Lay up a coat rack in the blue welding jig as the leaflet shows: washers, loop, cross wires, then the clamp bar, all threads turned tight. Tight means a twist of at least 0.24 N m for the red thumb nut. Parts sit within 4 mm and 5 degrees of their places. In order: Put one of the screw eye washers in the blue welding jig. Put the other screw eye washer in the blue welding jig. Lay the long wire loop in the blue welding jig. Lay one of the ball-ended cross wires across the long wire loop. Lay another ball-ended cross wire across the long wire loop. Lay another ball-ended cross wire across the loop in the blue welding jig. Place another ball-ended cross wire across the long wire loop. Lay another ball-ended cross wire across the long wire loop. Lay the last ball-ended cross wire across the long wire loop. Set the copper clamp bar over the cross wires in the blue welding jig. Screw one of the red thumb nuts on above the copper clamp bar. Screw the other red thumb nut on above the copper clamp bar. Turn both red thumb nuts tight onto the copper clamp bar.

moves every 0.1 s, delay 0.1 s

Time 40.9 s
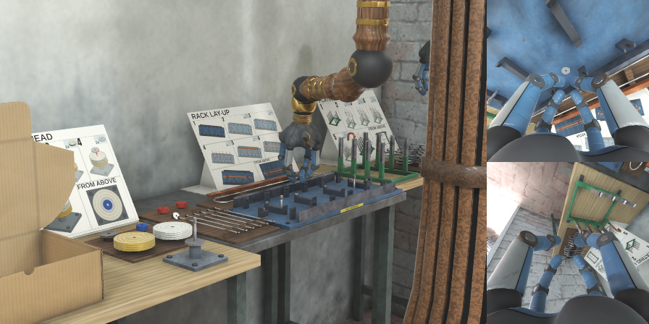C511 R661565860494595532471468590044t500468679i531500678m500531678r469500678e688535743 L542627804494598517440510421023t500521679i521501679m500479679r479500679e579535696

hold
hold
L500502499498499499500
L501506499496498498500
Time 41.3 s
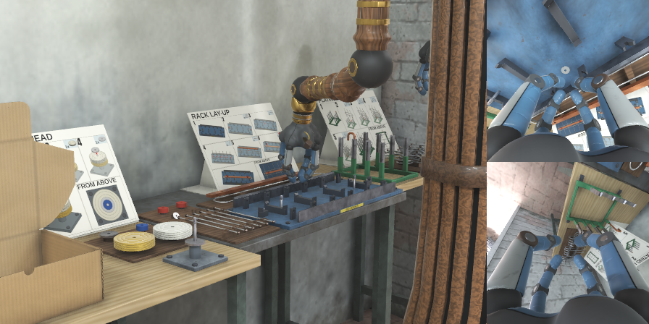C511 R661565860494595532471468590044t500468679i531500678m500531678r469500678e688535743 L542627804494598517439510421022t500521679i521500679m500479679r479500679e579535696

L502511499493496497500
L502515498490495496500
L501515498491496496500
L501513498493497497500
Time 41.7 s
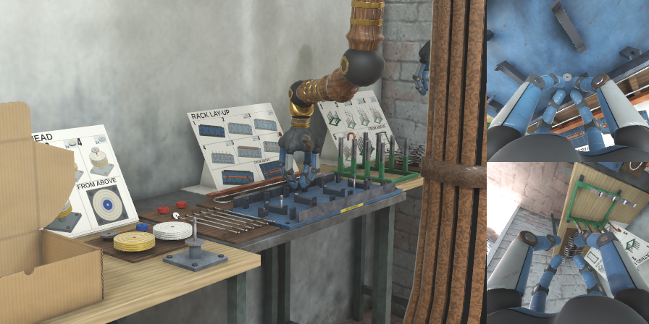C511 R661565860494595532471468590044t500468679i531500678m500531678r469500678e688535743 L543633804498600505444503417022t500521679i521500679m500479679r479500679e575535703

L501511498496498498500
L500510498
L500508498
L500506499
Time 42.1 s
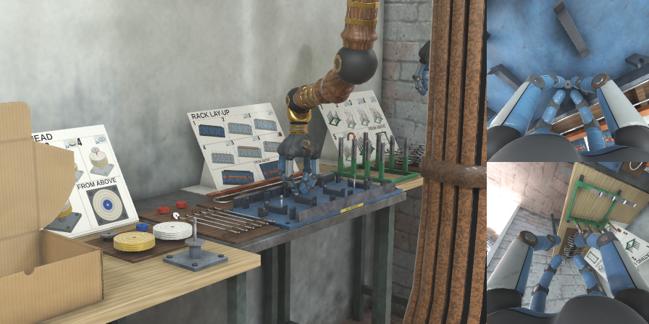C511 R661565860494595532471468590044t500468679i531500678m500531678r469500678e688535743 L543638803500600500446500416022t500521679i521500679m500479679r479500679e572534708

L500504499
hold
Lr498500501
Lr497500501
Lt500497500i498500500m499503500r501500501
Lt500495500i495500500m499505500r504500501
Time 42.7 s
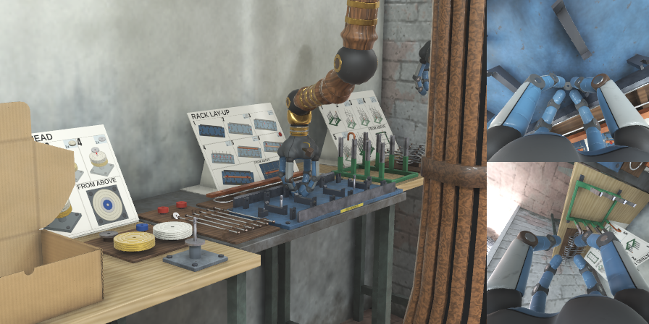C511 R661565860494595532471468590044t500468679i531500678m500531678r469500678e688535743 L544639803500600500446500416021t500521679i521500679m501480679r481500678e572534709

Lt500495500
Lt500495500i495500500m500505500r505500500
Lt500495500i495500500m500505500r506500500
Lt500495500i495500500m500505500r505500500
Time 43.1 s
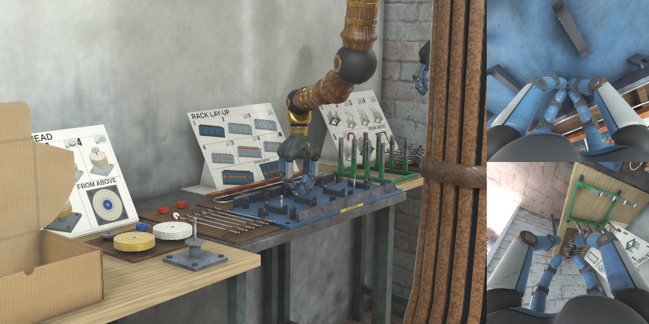C511 R661565860494595532471468590044t500468679i531500678m500531678r469500678e688535743 L543639803500600500446500416011t500515679i516500679m500484679r485500679e571534709

Lt500495500i495500500m500505500r506500500
L501501498t500494499i494500499m500506499r506500499
Lt500494499i493500499m500507499
Lt500493496i491500495m500510495r510500495
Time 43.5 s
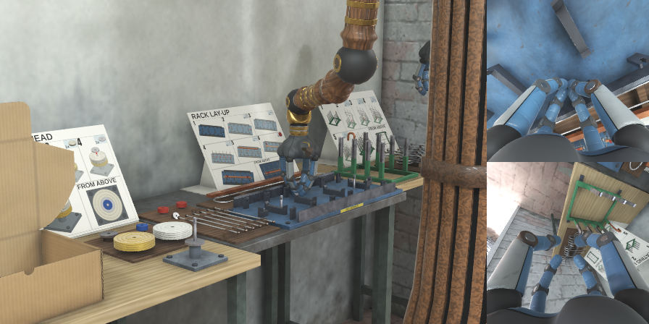C511 R661565860494595532471468590044t500468679i531500678m500531678r469500678e688535743 L543639804500600500446500416004t500511680i513500680m500488680r489500680e571534709

Lt500482488i475500483m500525483r526500483
L501501498499500500500t500472479i462500469m500538468r540500468
Lt500470477i458500464m500542464r543500463
hold
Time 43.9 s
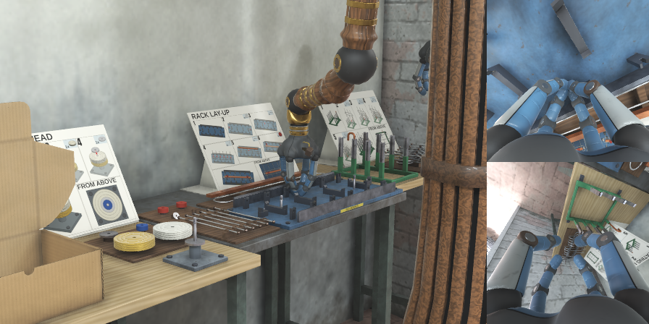C511 R661565860494595532471468590044t500468679i531500678m500531678r469500678e688535743 L543639803500600500446500416000t500510679i512500680m501490680r489500680e571534709

L501501498
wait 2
L500496498
L500489498
L498479500
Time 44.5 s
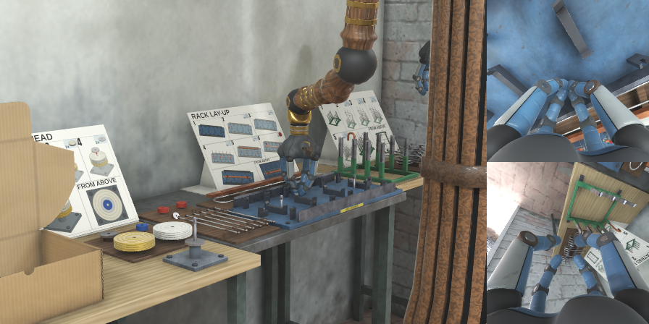C511 R661565860494595532471468590044t500468679i531500678m500531678r469500678e688535743 L543638803500600499446500416000t500510679i512500680m501490680r490500680e572534709

L497473502
L497476502
L498484501
L499492500
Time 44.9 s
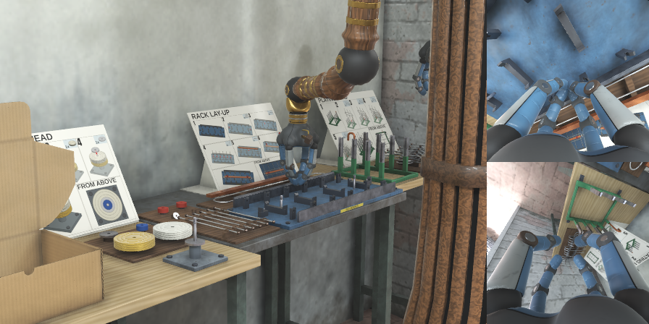C511 R661565860494595532471468590044t500468679i531500678m500531678r469500678e688535743 L542629804500600500446500416000t500510679i512500680m501490680r490500680e572534707

hold
L500499499
hold
L501498499
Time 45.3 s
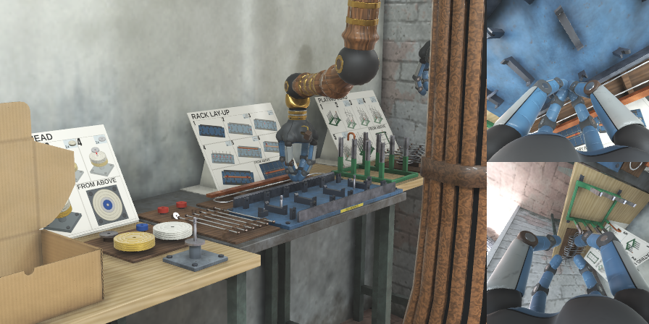C511 R661565860494595532471468590044t500468679i531500678m500531678r469500678e688535743 L542627804500600499446500416000t500510679i512500680m501490680r490500680e572534707

L502493500501499500500
L504488501502498500500
L513486506507496500500
L524488512511494500500
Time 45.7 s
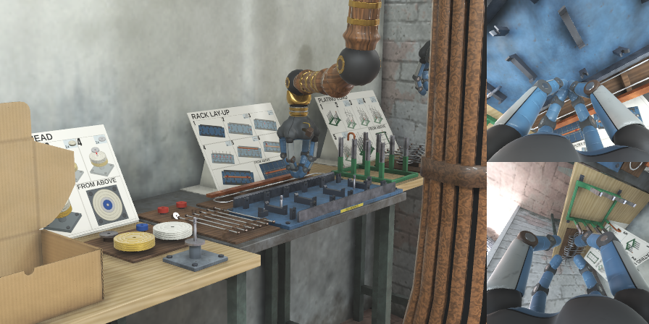C511 R661565860494595532471468590044t500468679i531500678m500531678r469500678e688535743 L544623805500600502448502414000t500510679i512500680m501490680r490500680e573534706

L531491516514492501500
L536493520515490500500
L540495522515489499500
L542496525513488498500
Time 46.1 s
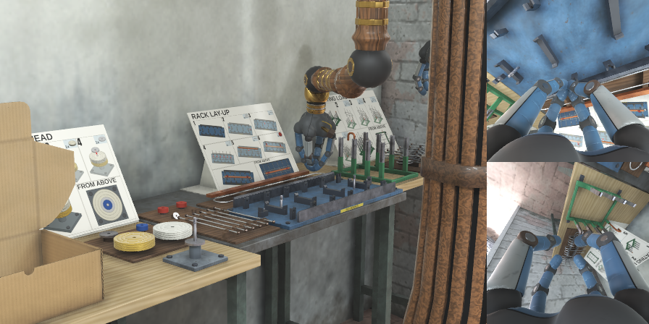C511 R661565860494595532471468590044t500468679i531500678m500531678r469500678e688535743 L558619814498598522460520410000t500510679i512500680m501490680r490500680e579535698

L544497526510488496500
L544498528506488494500
L545500528501488491500
L545502527498489489500
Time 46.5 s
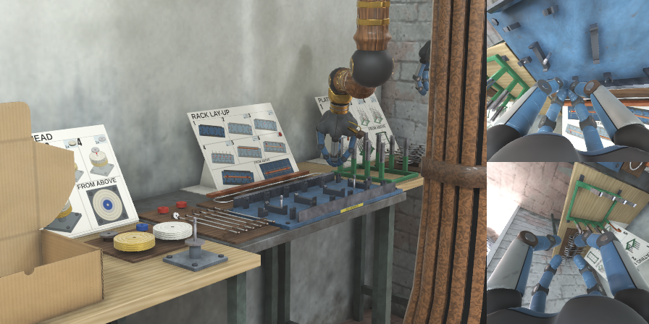C511 R661565860494595532471468590044t500468679i531500678m500531678r469500678e688535743 L577619826500595532479532407000t500510679i512500680m501490680r490500680e580535698

L542504527495489488500
L540506526492490488500
L536510524492492488500
L529514519493493489500
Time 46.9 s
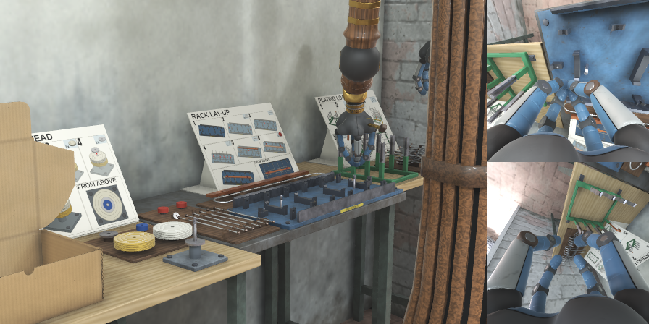C511 R661565861494595532471468590044t500468679i531500678m500531678r469500678e688535743 L596621837510596525499525403000t500510679i511500680m501490680r490500680e575533716

L517515510495496493500
L507513503
L501507499
L499501498
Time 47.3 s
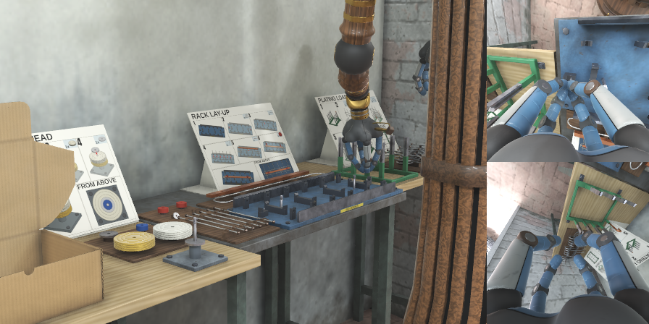C511 R661565861494595532471468590044t500468679i531500678m500531678r469500678e688535743 L603628841517597519506518402000t500510679i511500680m501490680r490500680e574529729

hold
L500500499500500499500
hold
hold
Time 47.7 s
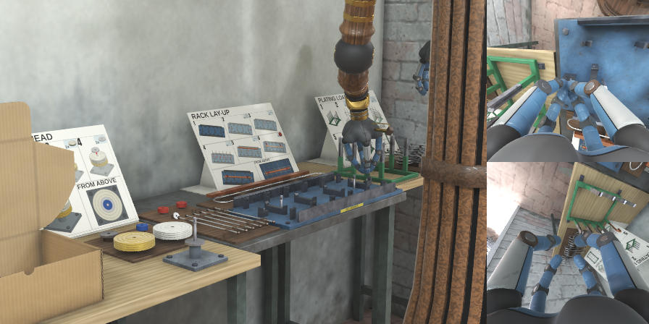C511 R661565860494595532471468590044t500468679i531500678m500531678r469500678e688535743 L603628841518597519506518402000t500510679i511500680m501490680r490500680e574529729

L500504498
L500509497
L500510497
L499509498
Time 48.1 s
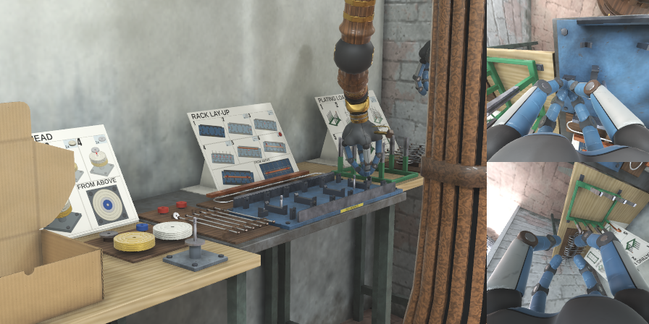C511 R661565860494595532471468590044t500468679i531500678m500531678r469500678e688535743 L603631841518597519506518402000t500510679i511500680m501490680r490500680e574529730

L500507499
L500505499
L500502499
hold
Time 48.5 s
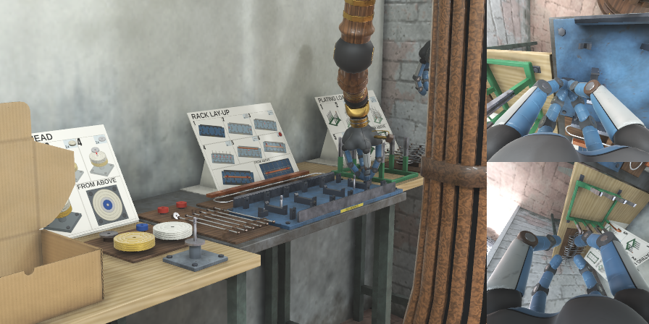C511 R661565861494595532471468590044t500468679i531500678m500531678r469500678e688535743 L603634841518597519506518402000t500510679i511500680m501490680r490500680e574528731

hold
Lt500471478i459500465m499541465r542500464
Lt500480485i469500476m499530476r531500475
Lt500499495i492500491m499507491r508500490
Lt500511499i509500498m499489498r490500498
Lt500512500i511499500m500487500r488500500
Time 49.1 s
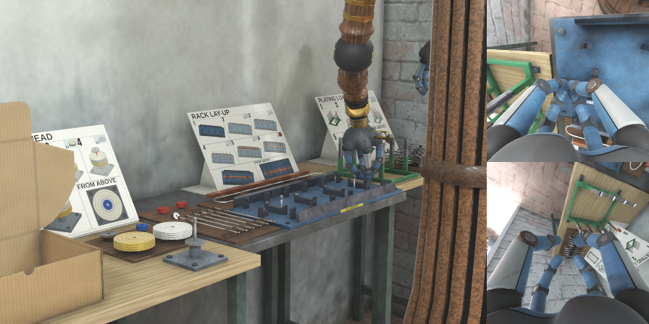C511 R661565860494595532471468590044t500468679i531500678m500531678r469500678e688535743 L603634841518597519506518402002t500511678i512501678m500489678r488500678e574528731

hold
hold
Li505500502m500498501
L500499499i505500502
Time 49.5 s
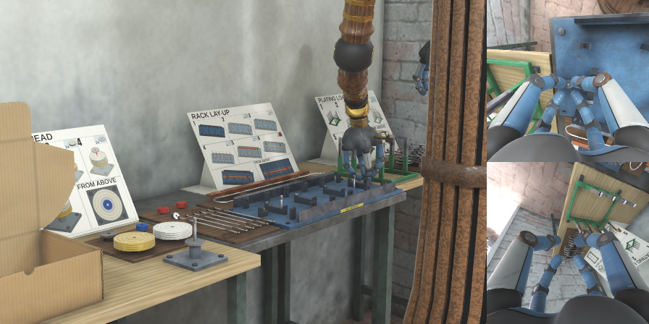C511 R661565860494595532471468590044t500468679i531500678m500531678r469500678e688535743 L603634841518597519506518402025t500522678i520500677m500477679r477500679e574528731

Li506500502
L500499499
Li501499501
L500497499i499500500
L499492498
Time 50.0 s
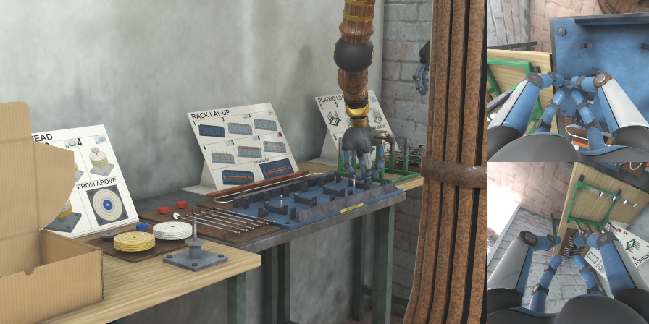C511 R661565861494595532471468590044t500468679i531500678m500531678r469500678e688535743 L603634841518597519506518402026t500522678i525500679m500477679r477500679e574528731

L499486498
L498477497
L495472495501501501500
L481476486502502504500
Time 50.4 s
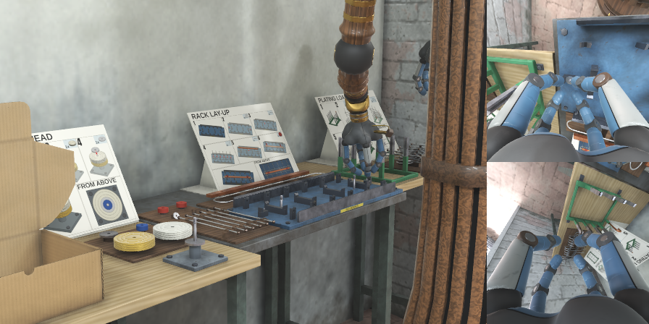C511 R661565861494595532471468590044t500468679i531500678m500531678r469500678e688535743 L603628841518597519506518402026t500523678i524500679m500477679r477500679e574529728

L467485475502504507500i499500500
L459491470503505508500
L457494469504505508500
L457495468504505508500
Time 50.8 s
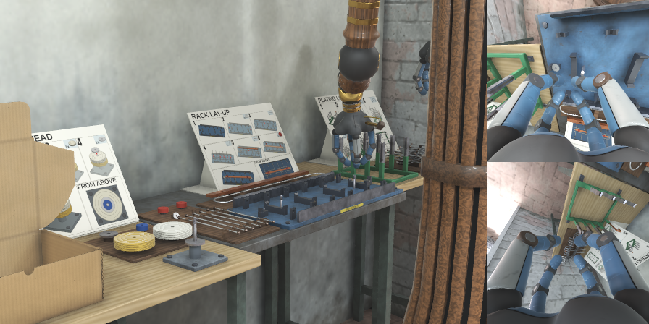C511 R661565860494595532471468590044t500468679i531500678m500531678r469500678e688535743 L591620833511597522499523403026t500522678i523500679m500477679r477500679e575533714

L456495469503505509500
L457496469503506509500
L457496469502506508500
L456497468501505508500
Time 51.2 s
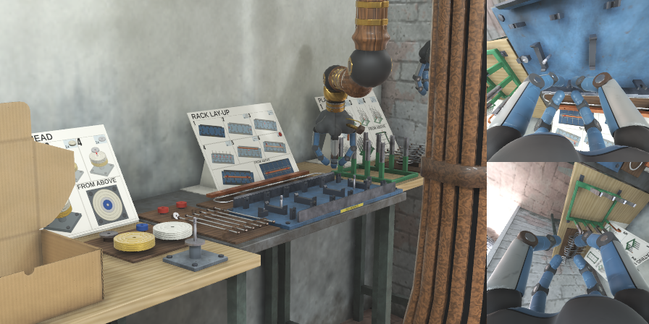C511 R661565860494595532471468590044t500468679i531500678m500531678r469500678e688535743 L571618820502596528488528405026t500522678i523500679m500477679r477500679e580535698

L456497469501505508500
L457497469501505508500
L457497469500505508500
L457498469499505507500
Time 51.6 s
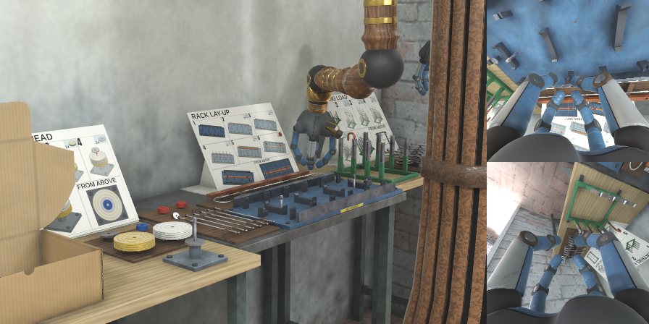C511 R661565860494595532471468590044t500468679i531500678m500531678r469500678e688535743 L552616807494595530477528407026t500522678i523500679m500477679r477500679e584535687

L457499469498505507500
L457500469498505507500
L457499470497505506500
L457500470496505506500
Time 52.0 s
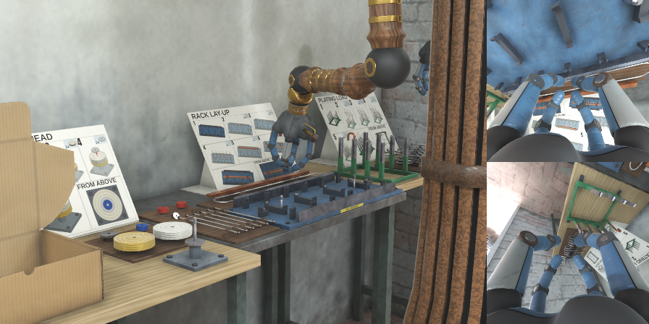C511 R661565860494595532471468590044t500468679i531500678m500531678r469500678e688535743 L532616794487595529467524409026t500522678i523500679m500477679r477500679e587534681

L457500470496505506500
L457500470496505505500
L458500470496505504500
L458501470496506504500
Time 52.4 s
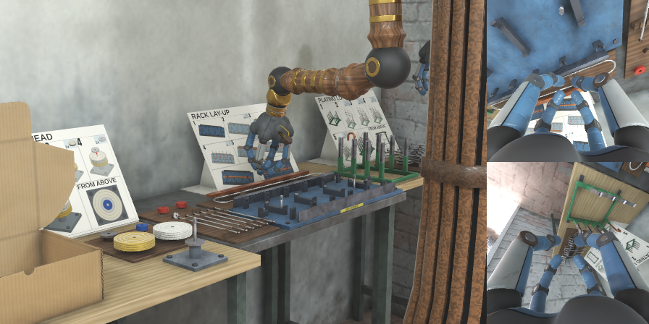C511 R661565860494595532471468590044t500468679i531500678m500531678r469500678e688535743 L513616782482595525458516411026t500522678i523500679m500477679r477500679e586534680

L457502470496506503500
L457502470495505503500
L457501470495505503500
L458502470495505502500
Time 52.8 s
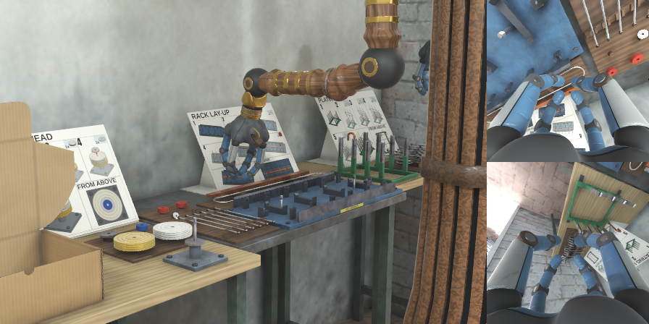C511 R661565860494595532471468590044t500468679i531500678m500531678r469500678e688535743 L494617769480596521449508414026t500522678i523500679m500477679r477500679e583534683

L458502470494505501500
L458502470494506501500
L457502471494506501500
L457503471494505500500
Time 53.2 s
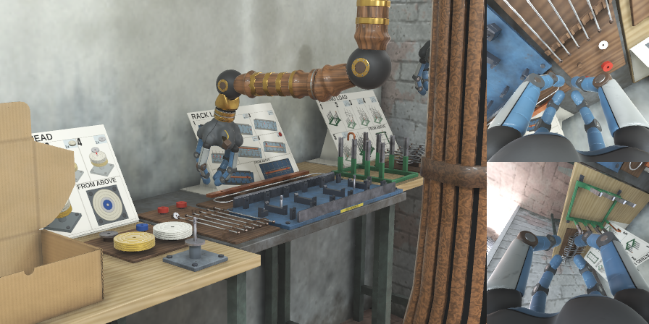C511 R661565860494595532471468590044t500468679i531500678m500531678r469500678e688535743 L474618756480597516442501419026t500522678i523500679m500477679r477500679e576535690

L458503471494505500500
L463507474495505501500
L469510478495504501500
L482512486
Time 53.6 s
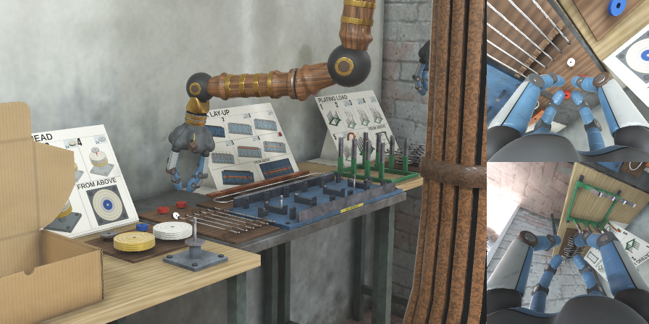C511 R661565860494595532471468590044t500468679i531500678m500531678r469500678e688535743 L456621744481598510435495424026t500522678i523500679m500477679r477500679e565534700

L494511495498501501500
L500507499
L501501500500500501500
hold
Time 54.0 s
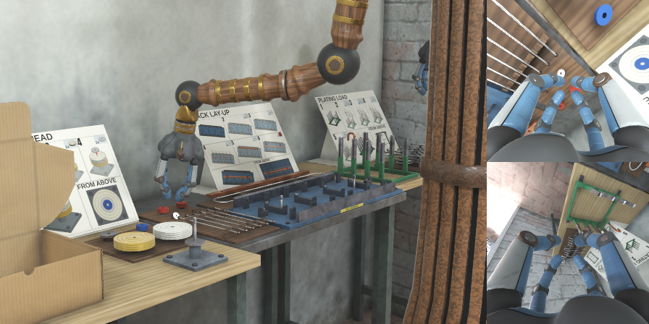C511 R661564860494595532471468590044t500468679i531500678m500531678r469500678e688535743 L451626741481598507433493426026t500522678i523500679m500477679r477500679e560533703

hold
hold
hold
L502500500
hold
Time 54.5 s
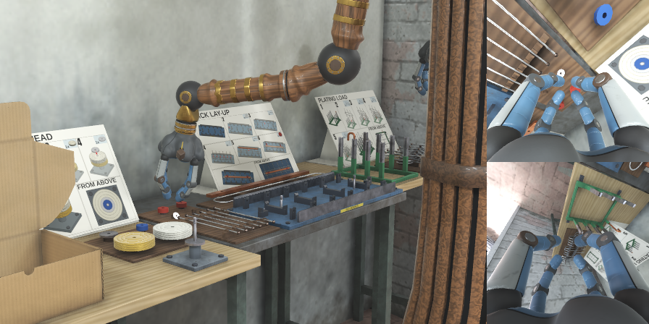C511 R661565860494595532471468590044t500468679i531500678m500531678r469500678e688535743 L451626741481598507433493426026t500522678i523500679m500477679r477500679e561533703

L502499500
hold
hold
hold
L501499499499497500500t500499500i497500499m500502499r503500499
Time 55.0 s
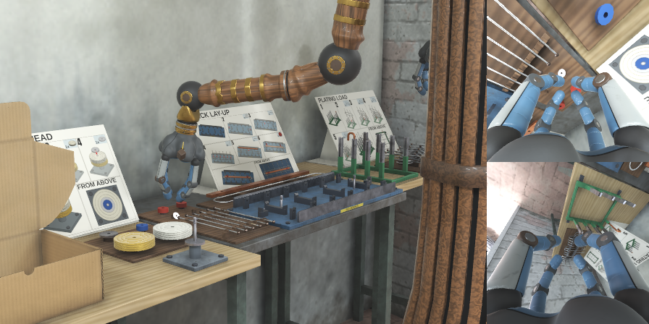C511 R661565860494595532471468590044t500468679i531500678m500531678r469500678e688535743 L451626741481598507433493426026t500522678i523500679m500477679r477500679e561533703

L501499500498494499500t500494497i488500494m500511495r512500494
L501500500498491499500t500499500i496500499m500503499r503500499
L501500499497488498500t500494497i489500495m500510495r510500495
L501500499496485498500t500502502i505500503m500496503r495500503
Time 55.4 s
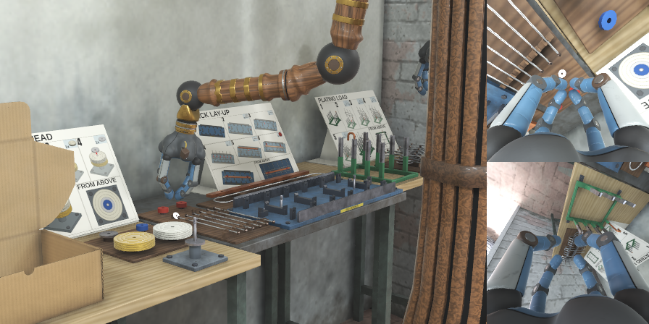C511 R661565860494595532471468590044t500468679i531500678m500531678r469500678e688535743 L451626741482598503441491419016t500519677i516500676m500483676r484500676e560533704

L501500500496483498500t500498499i498500499m500503499r503500499
L501500500495483498500t500503502i507500503m500494503r494500503
L501501500495483497500m500496502r496500502
L501500500495483497500
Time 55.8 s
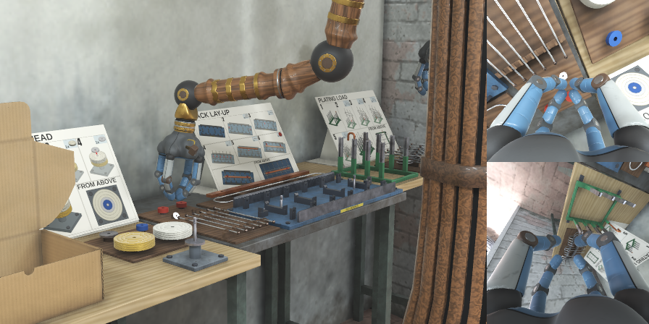C511 R661565860494595532471468590044t500468679i531500678m500531678r469500678e688535743 L451627740486599492463487408017t500519678i517500677m500483677r483500677e557532708

L502500499495482497500t500501501
L501500500495482498500
L501500500495483498500
L501500500496483497500
